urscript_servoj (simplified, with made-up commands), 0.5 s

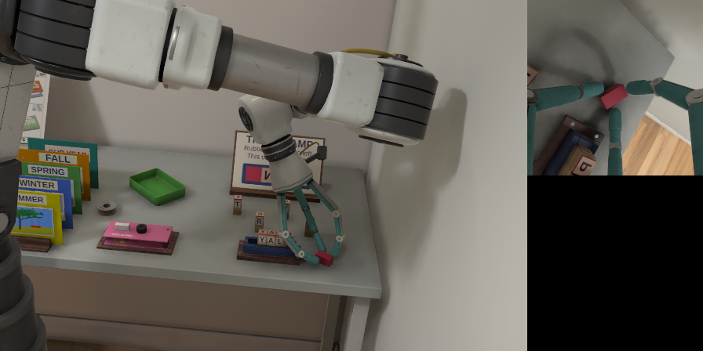R joints 77 53 -98 105 -127 95 20, 471 -348 701, 7 -50 -87, -79 -55 25, 29, tips 0 -21 199, 18 11 200, -18 10 199. Torso joints 293. Base. Camera -390 -746 1358, 75 47 -47, 56 -82 7
servoj([1.3440, 0.9201, -1.7115, 1.8312, -2.2136, 1.6548, 0.3472])
rq_move(212)
set_thumb([0.000, -0.021, 0.199])
set_index([0.018, 0.011, 0.200])
set_middle([-0.018, 0.010, 0.199])
set_torso([0.293])
set_base([0.000, 0.000, 0.0000])

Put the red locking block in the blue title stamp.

servoj([1.3398, 0.9193, -1.7128, 1.8303, -2.2180, 1.6496, 0.3498])
rq_move(228)
set_thumb([0.000, -0.016, 0.199])
set_index([0.013, 0.008, 0.200])
set_middle([-0.014, 0.008, 0.199])
set_base([0.000, 0.000, -0.0002])
